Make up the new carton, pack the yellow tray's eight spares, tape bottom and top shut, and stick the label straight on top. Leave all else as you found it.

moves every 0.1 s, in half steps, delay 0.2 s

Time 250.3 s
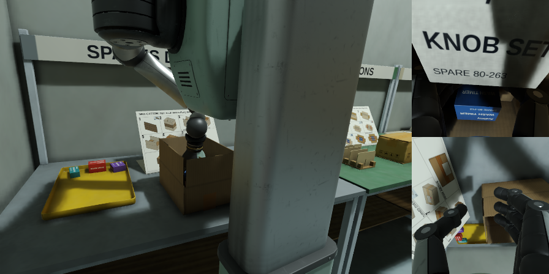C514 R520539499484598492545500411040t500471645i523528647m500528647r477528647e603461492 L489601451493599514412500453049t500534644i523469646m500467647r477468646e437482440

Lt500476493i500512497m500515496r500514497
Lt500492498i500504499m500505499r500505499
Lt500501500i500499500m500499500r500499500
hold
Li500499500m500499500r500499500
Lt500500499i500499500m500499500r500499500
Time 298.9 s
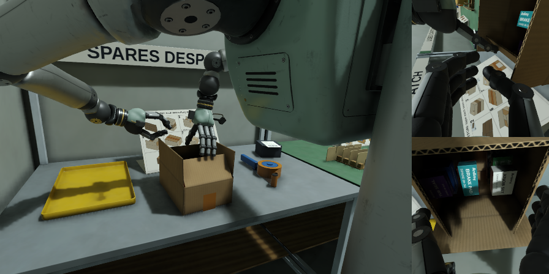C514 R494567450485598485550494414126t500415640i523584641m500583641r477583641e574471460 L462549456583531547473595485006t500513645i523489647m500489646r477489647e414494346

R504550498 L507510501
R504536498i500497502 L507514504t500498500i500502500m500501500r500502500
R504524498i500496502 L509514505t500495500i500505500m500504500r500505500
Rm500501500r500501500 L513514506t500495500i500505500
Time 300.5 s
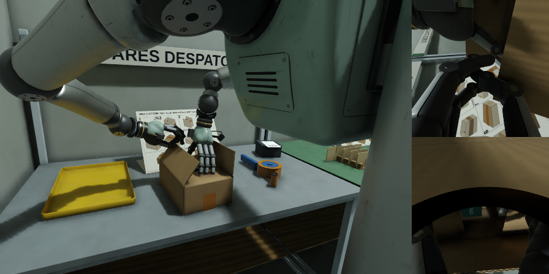C514 R494580450485598486550495414126t500420642i523584641m500579643r477579643e572477459 L477561464583531547473595485000t500494639i523509640m500486649r477508640e421501357

Rt500498499i500498501 Lt500511505m500510497
Rt500498499i500499501m500501499r500501499
hold
hold
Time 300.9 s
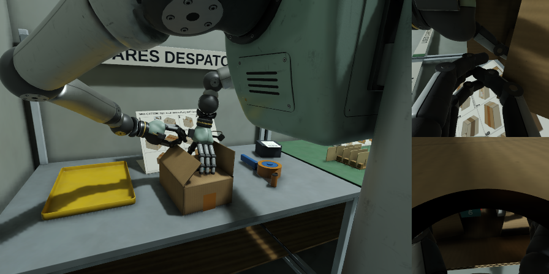C514 R494580449485598486550495414126t500419641i523583641m500581642r477581642e572477459 L478560465583531547473595485000t500499643i523498645m500487649r477498646e421501357

Rm500501500r500501500 Lt500497498i500504498m500513495r500504498
Lt500491495i500508497m500516494r500508497
Lt500489494i500509496m500518493r500509496
Rt500498500 Lt500492496i500505498m500517493r500505498
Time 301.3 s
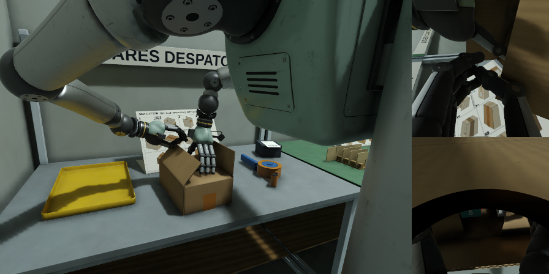C514 R494580449485598486550495414126t500418641i523584641m500582642r477582642e572477459 L478561465583531547473595485000t500499641i523498645m500488649r477498646e421501357

Lt500501501i500498501m500513495r500498501
Lt500505503i500494503m500511496r500494503
Lt500506503i500494503m500510496
Lt500504502
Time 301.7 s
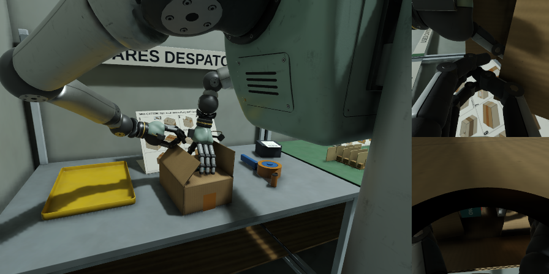C514 R494580449485598486550495414126t500416641i523584641m500583642r477582642e572477459 L478561465583531547473595485000t500497641i523503644m500488650r477503644e421501357

Lt500503501m500511496r500499500
Lt500501500i500501499m500512495r500500499
Lt500499500r500501499
Lt500495497i500504498m500515494r500504498
Lt500492496i500505498m500517493r500505498
Lt500494497i500503499m500515494r500503499
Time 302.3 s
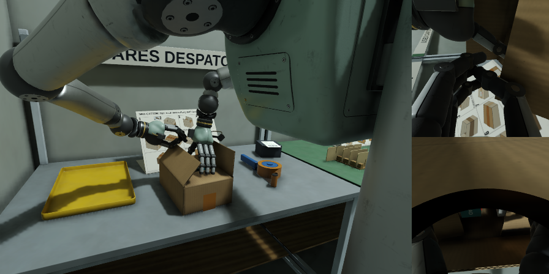C514 R494580449485598485550495414126t500416641i523584641m500583642r477582642e572477459 L478561465583531547473595485000t500498641i523500645m500488649r477499645e421501357

Lt500497499
Lt500501501i500497501m500512495r500497501
Lt500502501
Rt500503501i500496502m500497501r500498501 Lt500503501i500497501m500511495r500497501
R506486500t500511504i500491504m500493503r500494503 Lt500499499i500500501m500513494r500500501
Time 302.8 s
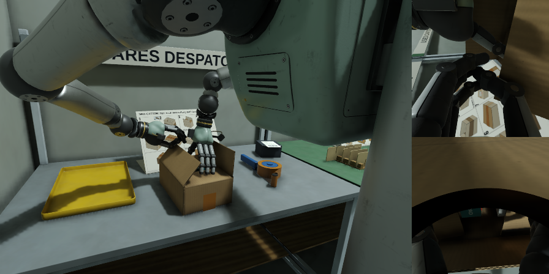C514 R494580449485598486550495414126t500416641i523584641m500583642r477582642e572477459 L478561465583531547473595485000t500497641i523502644m500488650r477502644e421501357

R509456502t500522508i500485506m500488505r500488505 Lt500495497i500503499m500516494r500503499
R515432505t500533510i500480508m500483507r500483507 Lt500493496i500504498m500517493r500504498
R522418505t500533508i500482507m500482506r500482506 Lt500497499i500502499m500515494r500502499
R530414505t500528505i500484505m500484505r500484505 Lt500498499i500499500m500514494r500499500
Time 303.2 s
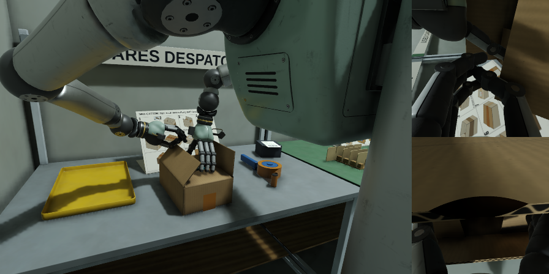C514 R495574450485598486550495414126t500428645i523574645m500574645r477575645e575472460 L478561465583531547473595485000t500497640i523502644m500488649r477502644e421501357

R536410507t500479494i500502498m500502498r500502498
R538416509493510505500t500475494i500503497m500503497r500503497e556460506
R532434509484528513500t500479493i500501496m500501496r500501496e576482507 Lt500496498i500501500m500515494r500501500
R526460509470548519500t500497496i500494498m500494498r500494498 Lt500495497i500502499m500516493r500502499
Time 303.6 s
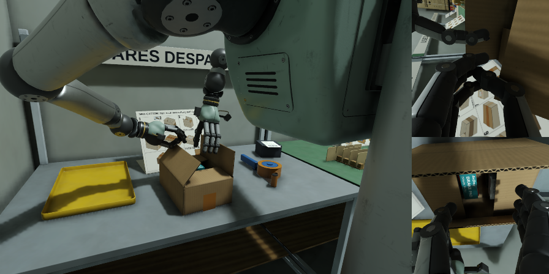C514 R501555452484598485549495413101t500443651i523561649m500562649r477562649e586462461 L478561465583531547473595485000t500497641i523502644m500488650r477502644e421501357

R521482510455564525500t500506498i500491499m500491499r500491499
R516494512444572526500t500509499i500490500m500490500r500490500 Lt500497499i500499500m500514494r500499500
R516496512437570525500t500510499i500490500m500489500r500489500 Lt500496498i500499500m500515493r500500501
R515496510431566522500t500511499i500489500m500489500r500489500 Li500500501r500500501
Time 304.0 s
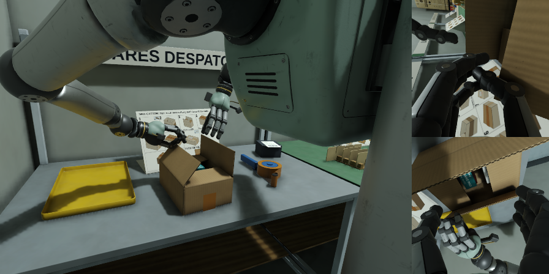C514 R505548453461588472513476404104t500434646i523555647m500556646r477557646e609472462 L478561465583531547473595485000t500497640i523503643m500488649r477503643e421501357

R515498507423562519500t500510500i500489500m500488500r500488500 Li500501500m500516494r500501500
R510500506420552516500t500509500i500488500m500488500r500488500 Lt500497499i500500501m500515494r500500499
R510504506416546515500t500509500i500488500m500488500r500488500 Lt500500501i500498501m500513495r500498501
R510506503424536511500t500509500i500488500m500488500r500488500e531558474
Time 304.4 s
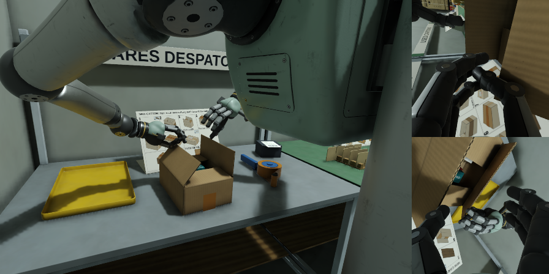C514 R507547455432561458478429433079t500446645i523543647m500543646r477543646e628488456 L478561465582532547473595484000t500497640i523503644m500488649r477503644e421501357

R509508502443522509500t500508500i500488500m500488500r500488500 Lt500502501i500497500m500512495r500497501
R503508500464512506500t500509500i500488500m500488500r500488500 Lt500505502i500496501m500510496r500496501
R500510497t500510500i500488500m500488500r500488500 Lt500503502i500498501m500511496r500498501
R498508496t500511500i500488500m500488500r500488500 Lt500494497i500503499m500516494r500503499
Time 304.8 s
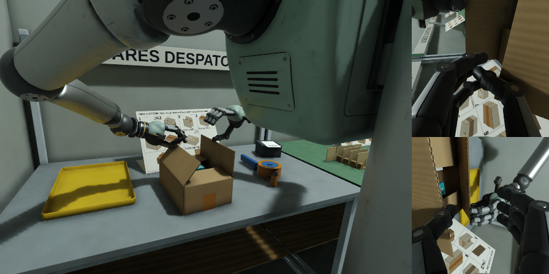C514 R509547456418533453473406481054t500457645i523529647m500529647r477529647e633497451 L478561465582532547473595485000t500498641i523501645m500488650r477501645e421501357

R497510497t500512500i500488500m500488500r500488500 Lt500492496i500505498m500516493r500505498
R497510497t500512500i500494500m500495500r500495500 Lt500499499i500501499m500513494r500501499
R498510496i500494500m500495500r500495500 Lt500504502i500497501m500510496r500497501
R498512496i500494500m500495500r500495500 Lt500502501i500497501m500512495r500497501
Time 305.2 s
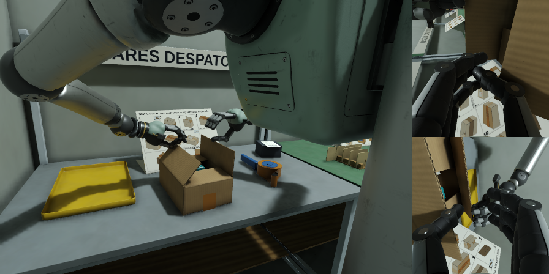C514 R508549456418531452473405485029t500469645i523515647m500515647r477516647e632499451 L478561465582532547473595484000t500497641i523502644m500488650r477502644e421501357

R498512496t500506500i500494500m500495500r500495500 Lt500494497i500502499m500516493r500502499
R497516495t500505500i500494500m500494500r500494500 Lt500493496i500504498r500504498
R492520493t500505500i500494499m500494500r500494500 Lt500493496m500516493
R487522491t500504501m500495500r500494500 Lt500495498i500502500
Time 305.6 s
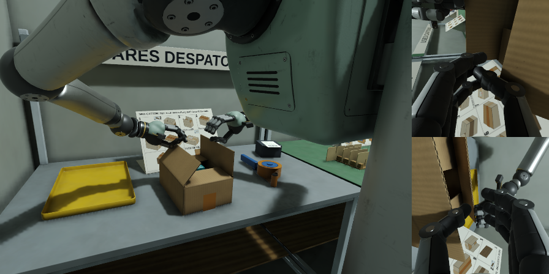C514 R508551456418531453473405484013t500480645i523509647m500510647r477511647e631500451 L478561465582532547473595485000t500497641i523501644m500488650r477501644e421501357

R480520486t500502502
R472518481t500501502i500499500 Lt500496498i500500501m500515493r500499500
R466516476t500500502 Lt500502501i500496501m500512495r500496502
R464518474t500501502 Lt500503502i500496502m500511496
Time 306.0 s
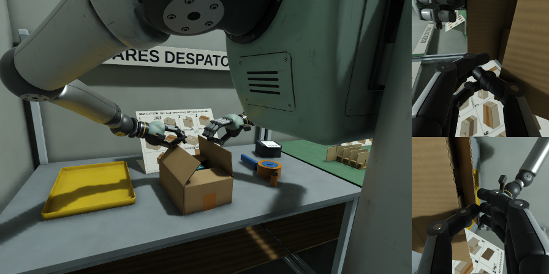C514 R504555454418531453473405484000t500492643i523504646m500506647r477505647e628502452 L478561465582532547473595485000t500497641i523503644m500488650r477504643e421501357

R463518473t500502502m500497499 Lt500500501i500498500m500513494r500498501
R462520473t500505498i500496498m500493497r500496498 Lt500496498i500502499m500515494r500502499
R466522476t500514492i500491496m500487495r500491496 L501502498t500499500i500501500m500513495r500501500
R469526478t500517490i500490495m500486493r500490495 L506508502
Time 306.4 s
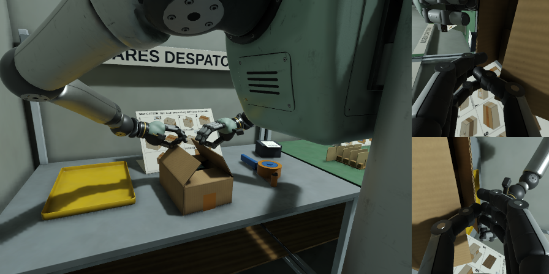C514 R497558450418531452473405484000t500494645i523504647m500508648r477504647e622506452 L478561465582532547473595484000t500498641i523501645m500488650r477500645e421501357

R470528480501500496500t500522485i500489494m500481491r500489494 L513518506497500503500t500501501i500499501r500499501
R473532482502502494500t500519487i500493496r500493496 L519528508498500506500t500504502i500497501m500511496r500497501
R477534483504500493500t500517489i500497498m500480491 L519534508496500507500t500507503i500496501m500509496r500496501
R480534486504500493500t500514491r500499500 L515536507495498506500t500506503m500510496
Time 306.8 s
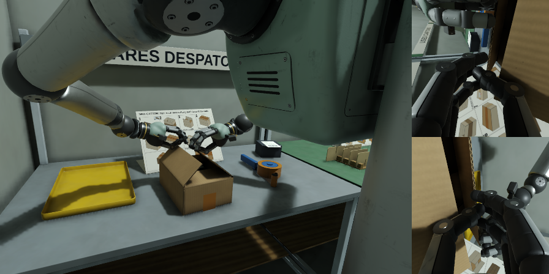C514 R490563446418533453471406483000t500500641i523493641m500510649r477493641e616509452 L480563466582533546471594484000t500497641i523501645m500488650r477501645e423502360

R485532487504500495500i500501501m500480491r500501501 L510532506496498505500t500499500i500501500m500513495r500501500
R488530490503500497500t500514491i500498500m500477490r500498500e477506502 L507530504498500506500t500492495i500506497m500517493r500506497
R489528491501500496500t500510494i500502502m500481492r500502501 L506530502498500506500t500495497i500505498m500514494r500505498
R492520493t500508495i500503501m500483492r500503501 L503522500t500503501i500499500m500511495r500499500
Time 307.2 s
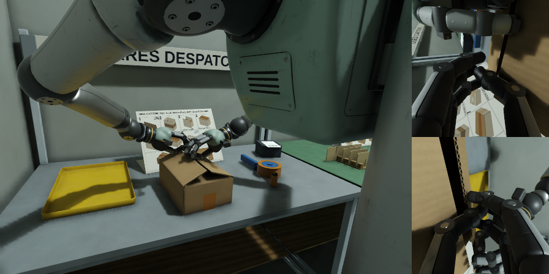C514 R487570444420538454467408481000t500502640i523492640m500511649r477491641e612511453 L483570468580538546467592481000t500498642i523499646m500488650r477499645e426503363

Rt500504498i500506503m500485494r500506503 Lt500501501i500499501m500513495r500498501
R498504496500500500500t500506497i500504502m500484493r500504502 Lt500499500r500499501
Rt500509494i500500501m500482492r500501500 Lt500497498i500501499m500514494r500501499
Rt500507495i500499500m500484493r500501500 Lt500502501i500499501m500511496r500499501
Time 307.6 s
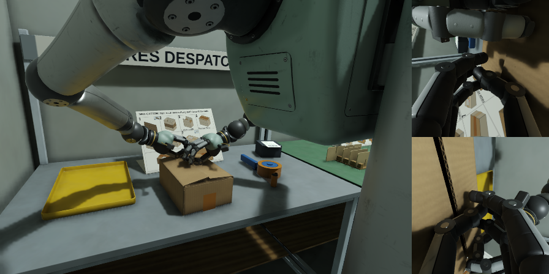C514 R486573444421540455465409480000t500501641i523495642m500511649r477494642e611511453 L484573468579541545465591480000t500498641i523501645m500488650r477500644e427504364

Ri500500499 Lt500503502i500498501r500498501
Rt500509494i500499499m500483492r500499500 Lt500501500i500499500m500513495r500499501
Rt500512493i500498499m500481492r500497499 Lt500505502i500497501m500509496r500497501
Rt500514490i500496498m500479490r500496498 Lt500506502i500497501r500497501
R503496497t500512492i500498499m500481491r500498499 L497496497t500501500i500499500m500511495r500500499
R507470501498500506500t500507496i500502501m500483493r500501501 L491472492502500494500t500495497i500504498m500514494r500504498
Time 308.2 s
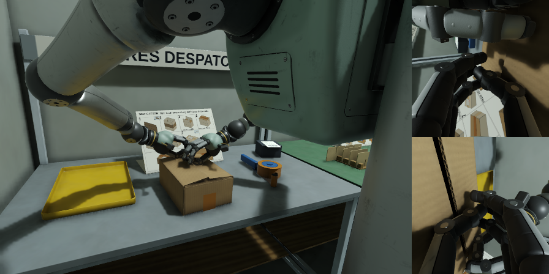C514 R486573444421541455464409480000t500502641i523494642m500511649r477494642e611511453 L484573468579540545465591480000t500499642i523499645m500488650r477499645e427504364

R516444506494500510500t500507495r500502501 L482442487506500490500t500493497m500514494r500505498
R529424512492500512500t500502498i500506502m500487494r500506502 L472424481508500488500t500499499i500500499m500511495r500500499
R537414516494498513500t500496502i500509503m500492496r500509503 L468414475508500488500t500505502i500496501m500508496r500496501
R542410518t500488504i500514504m500499497r500515504 L468410473t500513504i500489503m500502498r500489503
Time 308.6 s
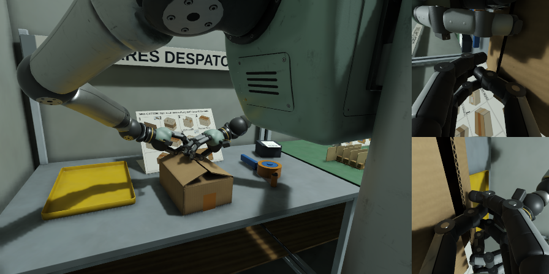C514 R489565445419536454468407483000t500502640i523494642m500511649r477494642e617508453 L481565466581536546469593482000t500498641i523501644m500489649r477501644e422501359

R548416518507498498500t500485504i500516503m500503498r500516503 L479416469496500505500t500515503i500487502m500498497r500487502e468446467
R559442517529492488500t500484503i500515502m500507498r500515502 L508446460482500527500t500517503i500486501m500493498r500486502e472424484
R571472516549484479500t500485502i500514501m500510500r500514501 L535480451474500546500t500515501i500487500m500490499r500487501e482414500
R578488517556478474500t500486501i500513501m500511500r500513501 L548498447469500555500t500514500i500487500m500488500r500487500e496420523
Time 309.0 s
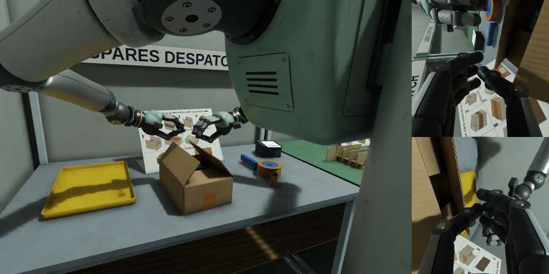C514 R498547449419536454471407479003t500491644i523509646m500511647r477509646e628497453 L475548461580537547468593481002t500509644i523491646m500489647r477491646e415490350

R579492515556476472500t500487500i500512500m500512500r500512500 L551502444465500557500t500513500i500488500m500488500r500488500
R578492514553472469500t500487500i500512500m500512500r500512500 L551504444465502557500t500513500i500488500m500488500r500488500
R579494512551470468500t500489500i500510500m500510500r500510500 L551506444466502558500t500513500i500488500m500488500r500488500
R578496514549468468500t500493500 L551506444466500558500t500513500i500488500m500488500r500488500e566424601
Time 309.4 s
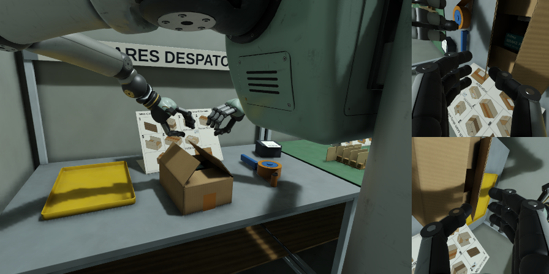C514 R516545453436567463462431439031t500475645i523524647m500524646r477524647e633482455 L485548449557575533435566462031t500525645i523476646m500476647r477476646e416474358

R578496514547464464500i500503500r500503500e480440511 L554506443466500558500t500513500i500488500m500488500r500488500
R578494514544462461500 L553506445466500558500t500513500i500488500m500488500r500488500
R568494513536464465500 L549504450468500552500t500513500i500488500m500488500r500488500e629430608
R540498505520478477500 L527504468481500531500t500513500i500488500m500488500r500488500e590450564
